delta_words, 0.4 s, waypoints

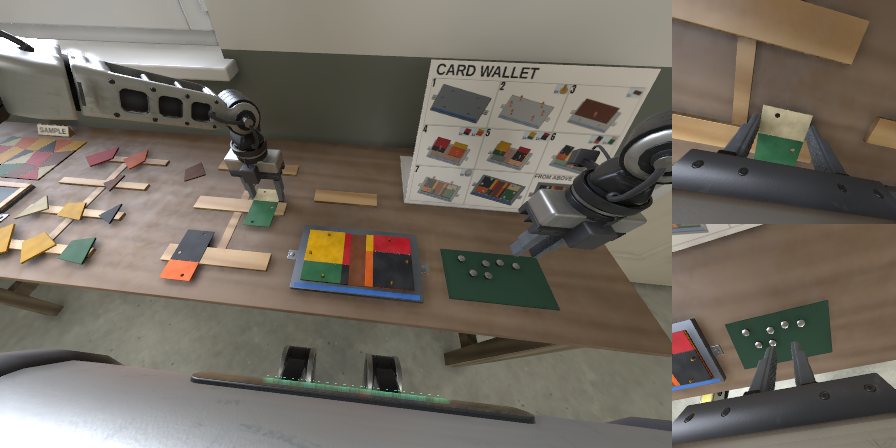R 335 342 194, 0 100 0, 99 0 -11, 21. L -176 415 396, 0 100 0, 99 0 -11, 63. Base. Head 5 54. Camera 434, 0 81 59, 100 0 0

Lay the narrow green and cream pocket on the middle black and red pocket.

L up 8 tipaway 0 close 5 B500500500 E499500
